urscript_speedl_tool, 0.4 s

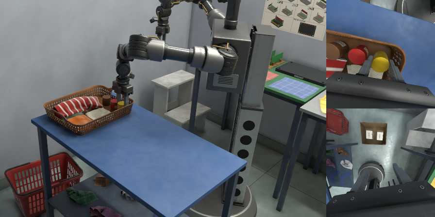R 39 735 2293, 0 100 0, 39 0 92, 68. L -154 893 1718, 0 100 0, 74 0 -67, 44. Base. Camera 947, 3 47 88, 100 -7 0

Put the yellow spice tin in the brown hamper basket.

speedl(in_tool([0.000, 0.000, 0.000, 0.00, 0.00, 0.00]), a=5) # right
rq_move(98) # right
speedl(in_tool([-0.001, 0.002, 0.015, 0.00, 0.00, 0.00]), a=5) # left
rq_move(167) # left
set_base([0.000, 0.000, 0.000])
